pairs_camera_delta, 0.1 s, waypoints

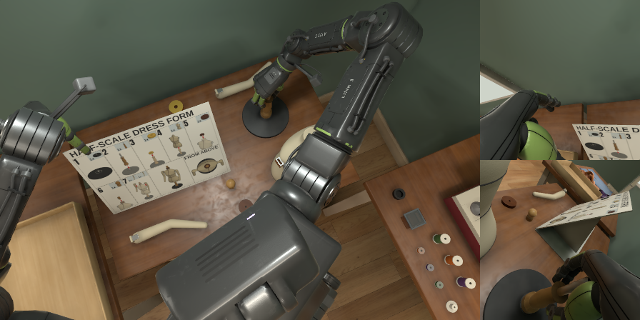R 90 -196 1054, 1 24 97, -83 54 -13, 31, tips 15 24 125, 24 70 126, 7 70 125, -10 39 63, -21 39 57. L -354 -55 659, 1 26 97, 79 59 -17, 96, tips 15 12 123, 23 -106 124, 6 -106 125, -10 -40 66, -21 -39 59. Base. Camera 1109, -1 -26 -97

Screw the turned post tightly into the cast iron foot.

R: position x=+0 y=+1 z=-1 rotation rx=-0.7 ry=-6.6 rz=-24.8 grip=+1 thumb thumb_x=+0 thumb_y=+0 thumb_z=+0 index index_x=+0 index_y=+0 index_z=+0 middle middle_x=+0 middle_y=+0 middle_z=+0 ring ring_x=+0 ring_y=+1 ring_z=+1 little little_x=+1 little_y=-1 little_z=+1 | L: position x=+0 y=+1 z=+0 rotation rx=+0.1 ry=+0.0 rz=+0.0 thumb thumb_x=+0 thumb_y=+0 thumb_z=+0 index index_x=+0 index_y=+0 index_z=+0 middle middle_x=+0 middle_y=+0 middle_z=+0 ring ring_x=+0 ring_y=-1 ring_z=+0 little little_x=+1 little_y=+1 little_z=+1 | base forward=+0 left=+0 turn_left=+0.0
